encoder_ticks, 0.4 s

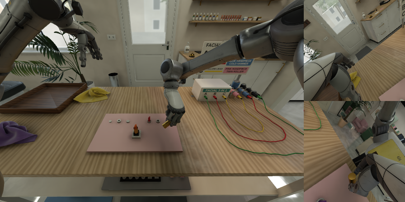R joints 120 41 -125 93 -23 85 14, 471 -63 101, -9 23 -97, -93 -36 0, 11, tips 15 31 134, 17 67 135, 7 48 70, -11 46 61. L joints 79 68 -28 113 79 -108 55, 608 294 330, 0 0 -100, -100 0 0, 104, tips 9 10 133, 25 -112 135, 7 -113 135, -11 -113 131. Torso joints 585. Camera 143 6 449, 81 4 -59, 5 -100 0
3414,2516,623,3105,1788,3020,2206,11,15,31,134,17,67,135,7,48,70,-11,46,61,2947,2822,1725,3334,2950,820,2678,104,9,10,133,25,-112,135,7,-113,135,-11,-113,131,585

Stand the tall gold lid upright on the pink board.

3490,2364,586,3072,1676,3092,2440,0,15,38,132,18,60,133,7,48,70,-11,46,61,2946,2823,1725,3335,2950,821,2679,104,9,10,133,25,-112,135,7,-113,135,-11,-113,131,585
